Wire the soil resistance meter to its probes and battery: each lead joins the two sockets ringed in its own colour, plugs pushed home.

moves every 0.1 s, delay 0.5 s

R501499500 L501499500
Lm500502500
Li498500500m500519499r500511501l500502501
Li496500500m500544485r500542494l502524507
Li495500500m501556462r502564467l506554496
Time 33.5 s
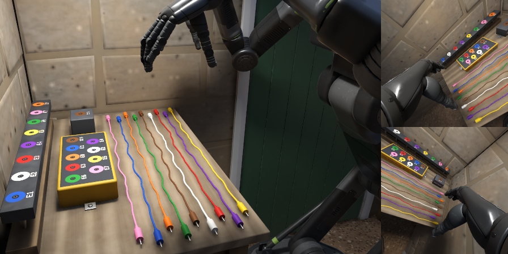C524 R489553518500600500402500481096t515488623i521606624m504606625r487607622l472604602e546566556 L494539406500600500598500519096t515512623i521394624m504394625r487393622l472396602e565525357

Lm502543456r503553448l507562468
Li498500500m502519467r502525453l504539454
Ll501513464
Lm501501493r500500492l501500485
Lm500500496l501500497
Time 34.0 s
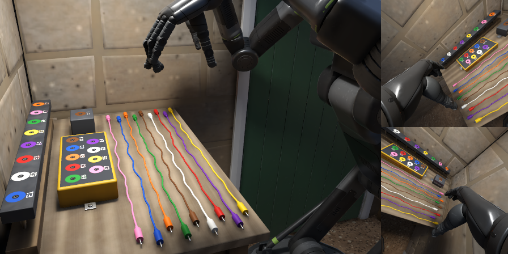C524 R489553518501600500402501481096t515488623i521606624m504606625r487607622l472604602e546566556 L494539406500600500598500519087t515512623i518395624m504426618r487420621l473409608e565525357

Rm500498500 Lr500500498l501500498
Ri498500500m500481499r500489501l500498501
Ri496500500m500456485r500458494l502476507 Ll500500498
Ri495500500m502444462r502436467l506446496 Ll500500498
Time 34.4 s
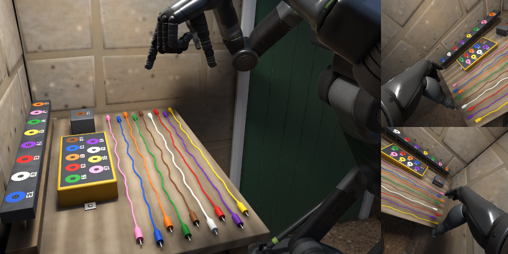C524 R489553518500600500402500481096t515488623i521606624m504606625r487607622l472604602e546566556 L494539406500600500598500519072t515512623i516395624m506456578r490460569l478461564e565525357

Rm502457456r503447447l507438468
Ri498500500m502481467r502475452l504461454
Rm501495486l501487464
Rm500498493l501500485
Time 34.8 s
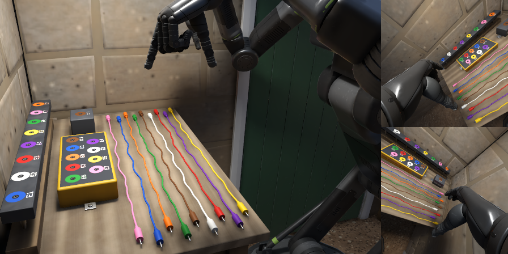C524 R489553518500600500402500481096t515488623i520606624m504595625r487601622l472603603e546566556 L494539406500600500598500519072t515512623i516395624m506456575r490460566l479461562e565525357

Ri499499500m500500495r500500498l501500494
R496509500502498504500t500506501i499494501l501500496e509500514 Lt500494501i499506501
R487526500505495509500t500511501i500489501e521503525 L502500500t500489501i499511501
R481540498506492514500t500512501i500486501 Lt500488501i500511501
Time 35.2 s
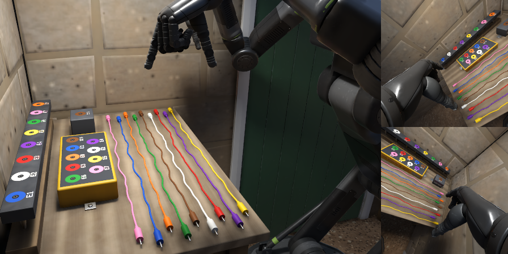C524 R489553518500600500402500481071t515488623i516604624m506544580r490540570l478538570e546566556 L494539406500600500598500519072t515512623i516395624m506456575r490460566l478461560e565525357

R501498502500500500500t500513500i500487500 L501498502t500487500i500512500
Rt500513500i500487500 L501497504t500487500i500513500
Rt500513500i500488500 Lt500487500i500513500
Rt500514500i500487500 Lt500486500i500513500
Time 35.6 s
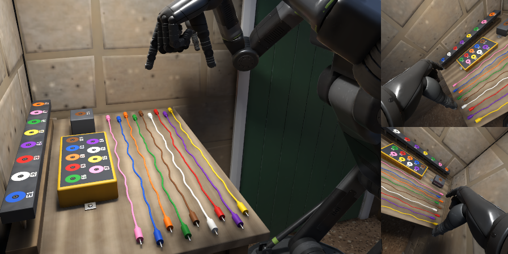C524 R488555518498600502402498480066t515491624i515601625m506544574r490540567l479539560e547566557 L494539406500600500598500519067t515509624i515398625m506456575r490460566l478461560e565525357

Rt500512500i500488500 Lt500488500i500512500
Rt500510500i500488500 Lt500490500i500512500
Rt500508500i500493500 Lt500492500i500511500
Rt500509500i500495500 Lt500492500i500505500
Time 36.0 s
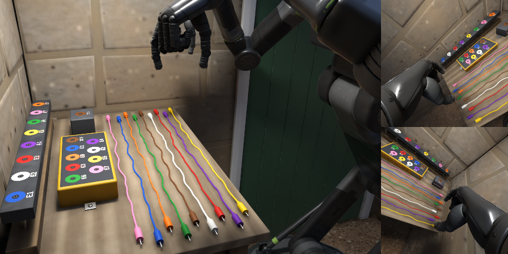C524 R487556517496600502402497479042t515507624i515584625m506544574r490540567l479539560e548566560 L494539406500600500598500519043t515493624i515415625m506456575r490460566l478461560e565525357

Rt500501499i500497499 Lt500497500i500504500
Rt501513496i502483495m500500498r500501498l500500498 Lt500497500
Rt500502500i500498500m500500501r500501500l500500499 Lt500498499i500503499m500500499l500500499
Rt501510498i501492498m500499500r500500499 Lt501488497i502512497m500500497r500500498l501500498
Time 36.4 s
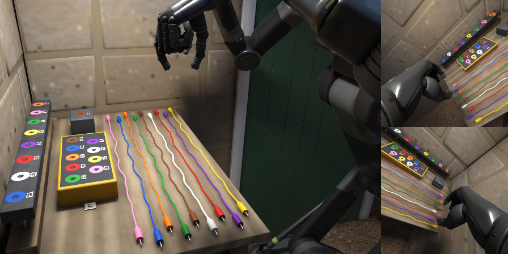C524 R487556517497600502402497479020t515521624i515570625m506544574r490540567l479539560e548566560 L494539406500600500598500519022t515479624i515429625m506456575r490460566l478461560e565525357

Rt499494502i498508503m500500501r500500501l500500501 Lt499500500i499500500m500501500r501500500l501500499
Rt500501500i500499500 Lt501493499i501507499m500500499r500500499l501500499 B505502501
Rt499496502i499506502 Lt499504502i498494502m500500502r500500501l500500501 B516507501
Lm500500501 B531514501
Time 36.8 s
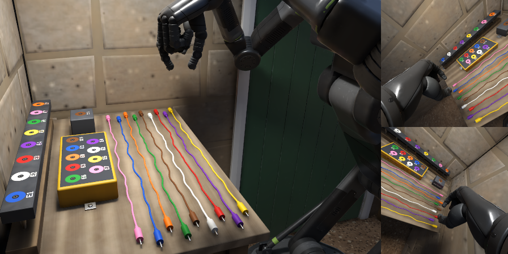C524 R487556517496600502402497479006t516530623i516559623m506544573r490540566l479539559e548566560 L494539406500600500598500519014t515474624i515434625m506456575r490460566l478461560e565525357

Rl501500500 Li499495501 B543519500
Rt500499500 Lt500502500i500498500 B551522501
B552523501
B548521501
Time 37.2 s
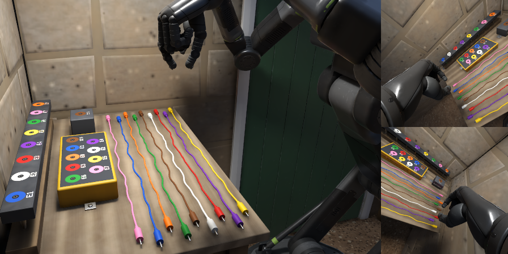C524 R487556517496600502402497479007t515530624i516562625m506544574r490540566l478539560e548566559 L494539406500600500598500519005t515468623i516440624m506457573r490460565l479461559e565525357

B538517500
R506498503 B524510501
B510504500
hold
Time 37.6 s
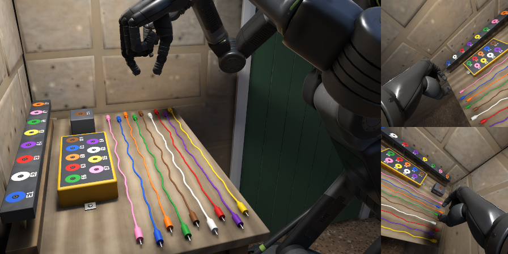C524 R470556505497600502402497478010t515529625i515565626m506544574r490540566l479539560e533566549 L476540394500600500598500519010t515471625i515436625m506457575r490460566l479461560e551525347

hold
hold
hold
hold
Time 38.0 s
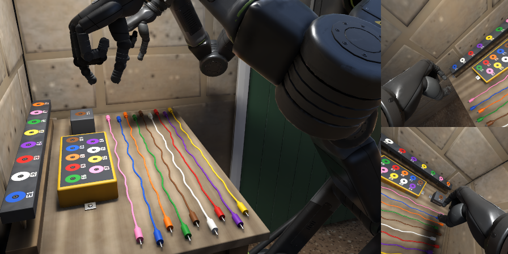C524 R457556495497600502402497478011t515528624i515565626m506544574r490540566l479539560e519566539 L463540384501600500598499519011t515472624i515435625m506457575r490460566l479461560e537525337

hold
hold
hold
hold
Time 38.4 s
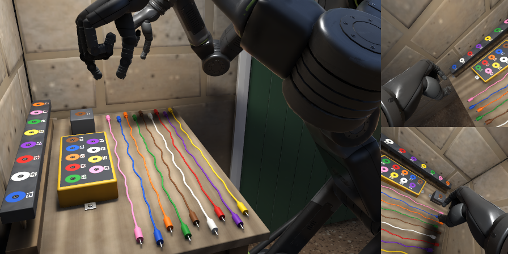C524 R458556497496600502402497478011t515528624i515565626m506544574r490540566l479539560e519566539 L465539386500600500598500519011t515472624i515435625m506457575r490460566l479461560e536525337

hold
R499502500500500501500
R493515501499498506500 L501500500
R486529503498496511500 L502501500
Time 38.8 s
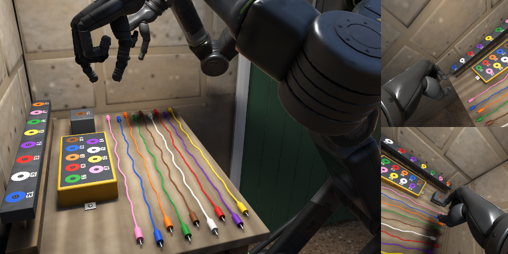C524 R457556496497600502402497478011t515528624i515565626m506544574r490540566l479539560e518566539 L464539385500600500598500519011t515472624i515435625m506457575r490460566l479461560e536525337

R481537504498495516500
R477533505500496518500
R476524508507498516500
R476515511515500512500 L500499500
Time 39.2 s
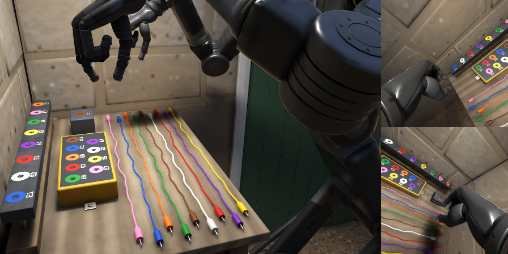C524 R457557496496600502402496478011t515528624i515565626m506544574r490540566l479539560e518566539 L464539385500600500598500519011t515472624i515435625m506457575r490460566l479461560e536525337

R478509513520502508500
R480506513521504505500
R483506514522504502500
R485506514522504500500
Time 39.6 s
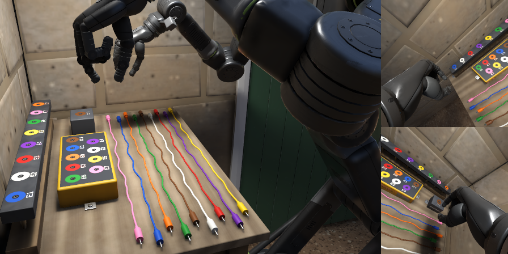C524 R449569498477597500406478473011t515528624i515565626m506544574r490540566l479539560e531573543 L465540385500600500598500519011t515472624i515435625m506457575r490460566l479461560e536525337

R488509515522504499500
R489512516522504498500
R490517517521504496500
R490522518521503495500
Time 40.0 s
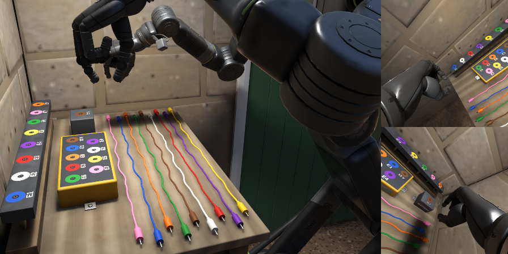C524 R440573503468592525408476470011t515528624i515565626m506544574r490540566l479539560e531572544 L464540385500600500598500519011t515472624i515435625m506457575r490460566l479461560e536525337

R488528518521502496500
R485530518521500499500
R487524514516499501500
R491515509511499502500
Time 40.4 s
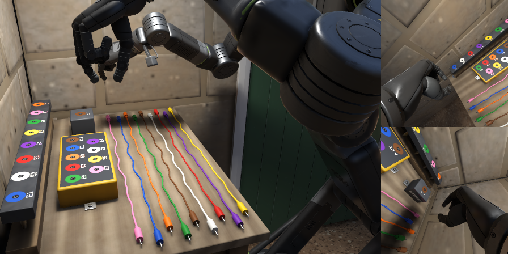C524 R435577510472581551406487469011t515528624i515565626m506544574r490540566l479539560e525569543 L464540385500600500598500519011t515472624i515435625m506457575r490460566l479461560e536525337

R496506504
hold
hold
hold
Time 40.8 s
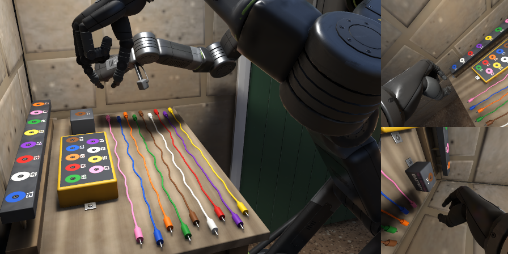C524 R430587518476565572405499469011t515528624i515565626m506544574r490540566l479539560e522568541 L464540385500600500598500519011t515472624i515435625m506457575r490460566l479461560e536525337

hold
hold
R501498501 L502498500
hold
hold
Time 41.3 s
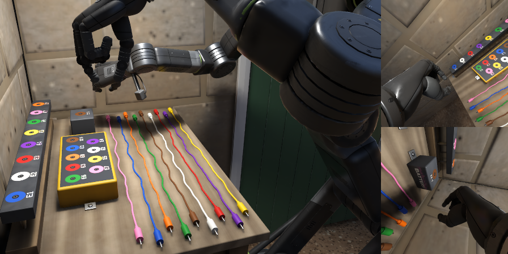C524 R428590519475560576405500469011t515528624i515565626m506544574r490540566l479539560e522568541 L464540385500600500598500519011t515472624i515435625m506457575r490460566l479461560e536525337

R501498500
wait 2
R501499500
L499502500499500500500
L496508499496500500500e497507505
L493516497493499500500e495514509
L490523495490499500500e494521513
L488529494487498500500e494527516
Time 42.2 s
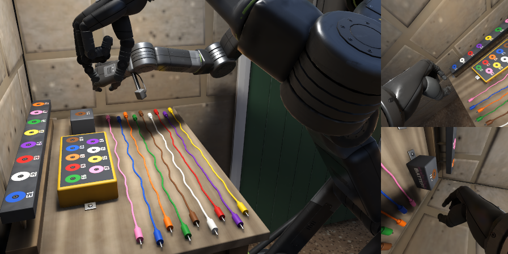C524 R428589520475560576405500469011t515528624i515565626m506544574r490540566l479539560e522568541 L465540385500600500598500519011t515472624i515435625m506457575r490460566l479461560e536525337

L488535494484498499500e493531521
L490540494482497499500e495535524
L494543495481497498500e497538527
L498545496480497497500e500541530
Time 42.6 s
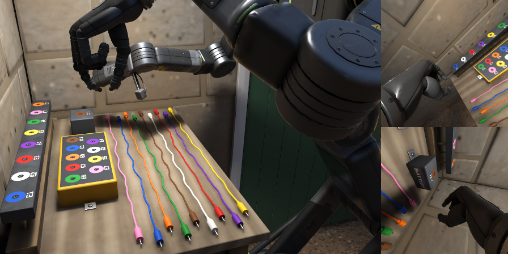C524 R428589520475560576405500469011t515528624i515565626m506544574r490540566l479539560e522568541 L463544384500600494598501520011t515472624i515435625m506457575r490460566l479461560e535527338

L504544498479497495500e503541533
L509543500478497495500e506541535
L514540502478496494500e510539536
L518537504479496494500e512537535
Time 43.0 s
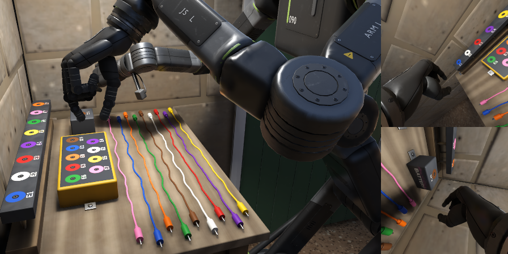C524 R428589520475560576405500469011t515528624i515565626m506544574r490540566l479539560e522568541 L458557381502597474597504522011t515472624i515435625m506457575r490460566l479461560e533538345

L520531506481496493500e513532534
L522528507483497493500e514529532
L521522507485497494500e514524528
L520517507487497495500e513519524
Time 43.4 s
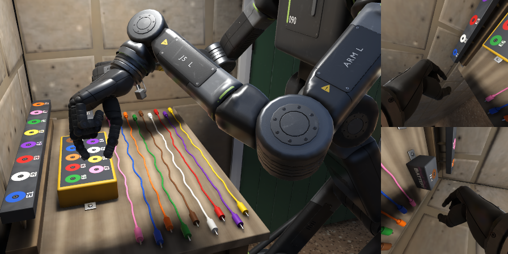C524 R428589520475560576405500469011t515528624i515565626m506544574r490540566l479539560e522568541 L460574380510586450597504525011t515472624i515435625m506457575r490460566l479461560e534553357

L516511506490498496500e510514519
L511507504494499497500e507509513
L507504502
L503501500499499500500
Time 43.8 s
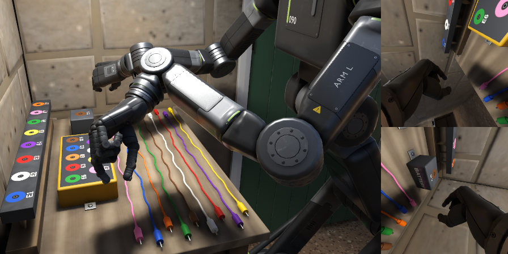C524 R428589520475560576405500469011t515528624i515565626m506544574r490540566l479539560e522568541 L467585381520570432596501529011t515472624i515435625m506457575r490460566l479461560e538566370

L502499500
hold
hold
R501515499 L501515499500501500500
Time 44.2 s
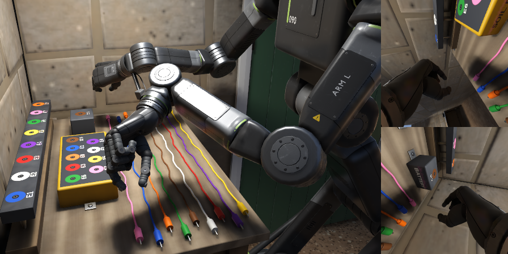C524 R428589520475560576405500469011t515528624i515565626m506544574r490540566l479539560e522568541 L473589383525561425595500531011t515472624i515435625m506457575r490460566l479461560e543572378

R501530499 L501531499
R502538499 L502538499
R502531499 L501532499
R501522499 L501522499
R501516499 L501516499
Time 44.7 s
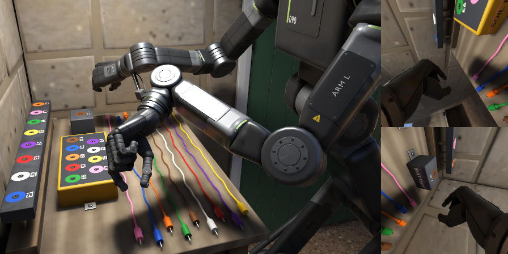C524 R428589520475560576405500469011t515528624i515565626m506544574r490540566l479539560e522568541 L473590383525560424595500532011t515472624i515435625m506457575r490460566l479461560e543573378

R501508499 L501508499
L501503499
R501499499
hold
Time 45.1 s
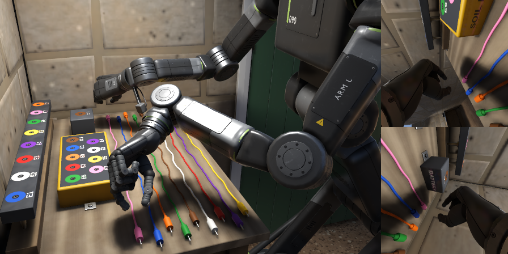C524 R428601520475560576405500469011t515528624i515565626m506544574r490540566l479539560e525571539 L473601383525560424595500531011t515472624i515435625m506457575r490460566l479461560e546575380

hold
hold
hold
hold
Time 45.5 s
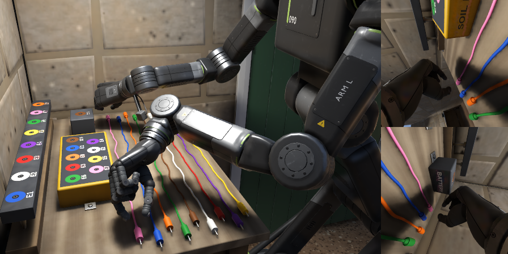C524 R428606519475560576405500469011t515528624i515565626m506544574r490540566l479539560e526572538 L473606383525560424595500531011t515472624i515435625m506457575r490460566l479461560e548576380

R501498499
hold
L501499499
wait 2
R501505500 L501505500
R501512500 L501512500
R501517499500499500500 L501517500
R500517499 L501518499
R500514499 L500516499
R500512499 L500513500
R500509499 L499509500
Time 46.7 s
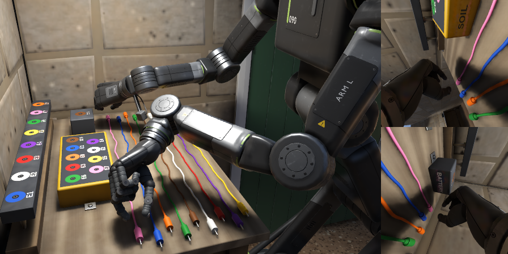C524 R428606519475560576405500469011t515528624i515565626m506544574r490540566l479539560e526572538 L473606383525560424595500531011t515472624i515435625m506457575r490460566l479461560e548576380

R500506499 L500506500
R500503499 L500503499
hold
hold
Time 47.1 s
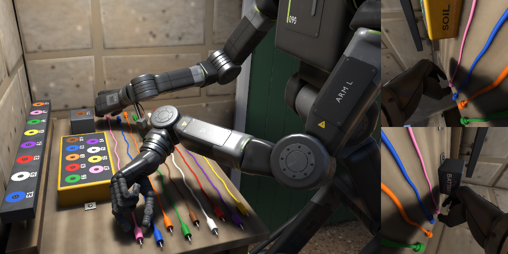C524 R428613519474560576405500468011t515528624i515565626m506544574r490540566l479539560e526573536 L473613383525560424595500531011t515472624i515435625m506457575r490460566l479461560e549577382

hold
Rt500505500i500494500 L501500499500499500500t500494500i500504500
R501499500 L501501499
Rt500505500i500494500 Li500505500
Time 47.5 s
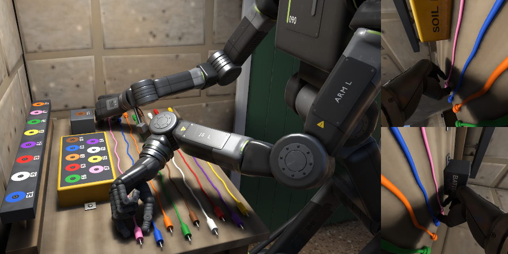C524 R428616519474560576405500468011t515528624i515565626m506544574r490540566l479539560e526573535 L473616383525560424595500531011t515472624i515435625m506457575r490460566l479461560e549577383

Rt500505500i501494500 Lt501495500i501506500
Rt500505500i501493500 Lt501495500i501507500
Rt500504499i501494498r500500499 Li501508499
R500500500t501510496i502488495m500500498r500500497l500500498 Lt500497499i501506498
Rt501512495i502487494m500500497 Lt501491497i502512496m500500498r500499498l500500498
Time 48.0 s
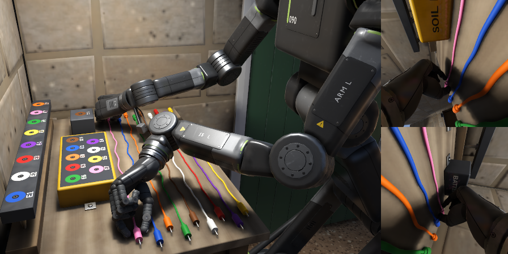C524 R428616519474560576405500468006t515531624i515561626m506544574r490540566l479539560e526574535 L473616383525560424595500532007t514469624i515437626m506457575r490460566l479461560e548577383

Rt502510496i502490496m500500497r500500497l501500497 Lt502485494i503518493m500500497r500500497l501500497
Rt502512497i502489496m500500497r500500497l501501497 Lt502483493i503520492
Rt501513496i502487495m500500497 Lt502483494m500500497r500500497l501499497
Rt502515495i503485494m500500497r500500497l500500498 Lm500500497r500500497
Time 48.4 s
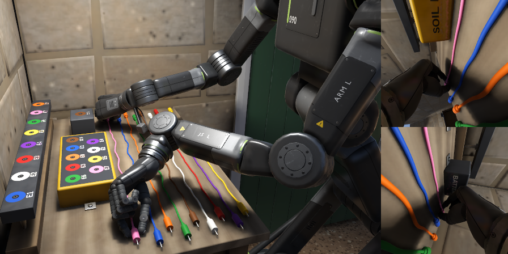C524 R428616519474560576405500468002t515533625i516558627m506544574r490540566l479539560e526574535 L472616383525560424595500532002t515465625i515439627m506457575r490460566l479461560e548577383

Rt502516494i503484493m500500497r500500497l500500498 Lm500500497l500500498
Rm500500497l500500498 Lm500500497r500500497l500500498
Rm500500497r500501497l500501498
Rm500500497l500501498 Lm500500497r500499497l500499498
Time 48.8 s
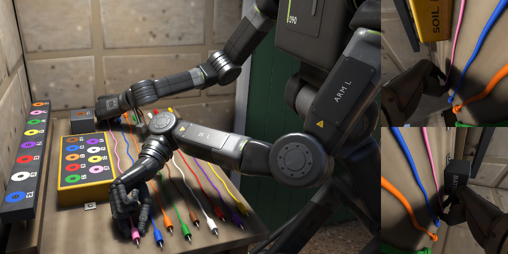C524 R427616519474560576405500468002t515534624i516557625m506544571r490540563l479539556e526573535 L472616383525560424595500532000t515464624i515440626m506456572r490460563l479461557e548577383

hold
R501486497495502500500t502514495i503484494m500501497r500501498l500501499 L500488501505499502500t501484494i503519493m500500497r500499498l500499498
R500462493485506501500e496495506 L498464504513498506500e499497489
R498441489477510503500t501511497i502487496r500501499l500501499e492493506 L496443507520496511500t501487496i503515495m500500497r500499498e498496487
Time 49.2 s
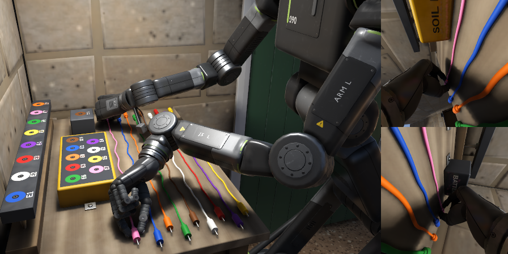C524 R427616519474560576405500468001t515534624i516558625m506544567r490540559l479540554e526573535 L472616383525560424595500532000t515464624i515441626m506456569r490460560l479461555e548577383

R496437488473512504500t501510497i501489496r499501499 L497439508523495513500t501489497i502513496m500499498l500499499e498496490
R494444487472512503500t501511497i501488496 L499445509524495513500t501488496i502515495m500499498r499499499
R492449488472512503500t501507498i501493498r500501499 L499450509524495513500t502485495r499498499
R490454487473512503500t501506498i501495498m500500501r500501501 L499455511524495513500i503516494
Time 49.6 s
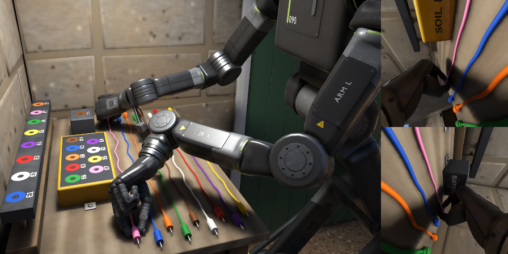C524 R428614518475563574405499469001t515534624i516558625m506545563r490541557l478541552e526574535 L472614383525563426595501532000t515464624i516441626m507456565r490459557l478459552e548577383

R489460487473512503500m500499502r500500501l501500501 L499460512524495513500t502487495i503514495
R489466485473512503500t501506499i501494498l501499501 L498466514524495513500t501491497i501509497
R490470484473512503500r500499501 L497471518525495513500t501493498i501508498m500500501r500500501
R491474482473512504500 L495475523524495513500l501501501
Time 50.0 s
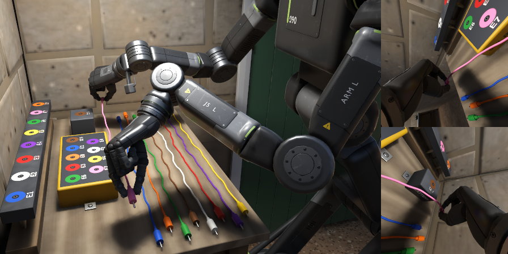C524 R426593513482584551402487486002t515533624i516557625m506545562r490542556l478542551e523571536 L471593388516585450592505539002t515465624i516441626m507455563r490458556l478458551e548576379

R492478480473512503500 L493478530524495513500m500500502r500501502e498502514
R491481477472512504500 L491481535524495513500e496499506
R490483475472512503500e494499477 L490484539524495513500e497499500
R483488472473512504500e492496484 L486491537524495513500e501500498
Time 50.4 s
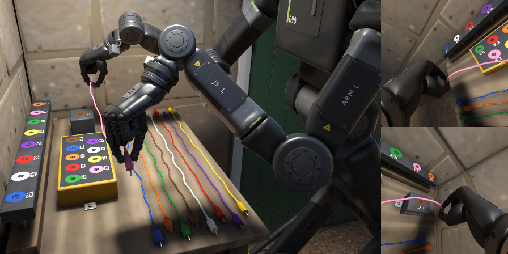C524 R421579507484597521402482508002t515533624i516558625m506544564r490542557l478541552e517570529 L469580394502598480588507547002t515465624i516441626m507455563r490457556l478458551e548576383

R473493469474511503500e487490490 L482501534524495513500e506502495
R460500467476510503500e480483491 L473517525522496512500t501491497l500500501e508502484
R447503465478509503500i501493498m500500501l500500501e471474489 L464533515519497511500t501490497i501510497l500499500e505497472
R446510469483507503500t501508497i501491497m500501500r500501500e471470491 L462544505515497508500t502488497i502512496m500500499r500499499e502493466
